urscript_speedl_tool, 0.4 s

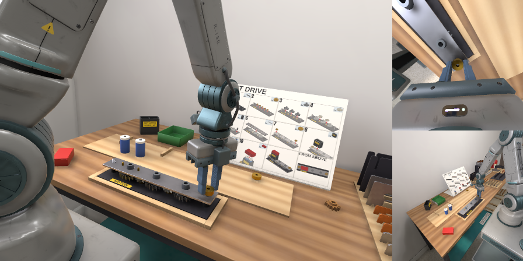R 56 304 486, 1 100 0, 84 -1 54, 27. Base. Camera 1220, 3 32 95, 100 -9 0

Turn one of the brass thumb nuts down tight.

speedl(in_tool([0.001, -0.001, -0.002, 0.01, -0.01, 1.97]), a=5)
rq_move(211)
set_base([0.000, 0.000, 0.000])
